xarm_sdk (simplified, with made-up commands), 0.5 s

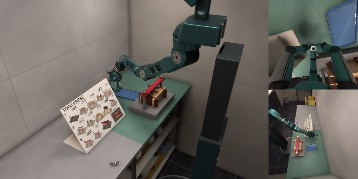R 610 -198 125, 0 0 -100, -74 -67 0, 13, tips 0 -16 152, 14 8 152, -11 6 151. Base. Camera -171 987 1001, 40 -75 -53, -89 -47 -1
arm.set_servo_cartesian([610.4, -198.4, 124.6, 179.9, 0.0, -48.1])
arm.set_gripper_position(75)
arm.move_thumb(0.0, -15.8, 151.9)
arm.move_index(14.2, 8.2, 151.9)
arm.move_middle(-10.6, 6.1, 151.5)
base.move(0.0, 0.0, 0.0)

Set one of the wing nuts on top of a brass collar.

arm.set_servo_cartesian([610.7, -197.8, 165.7, 179.9, -0.1, -48.1])
arm.set_gripper_position(0)
arm.move_thumb(0.0, 0.2, 143.9)
arm.move_index(-5.7, -2.7, 139.9)
arm.move_middle(6.4, -3.9, 140.5)
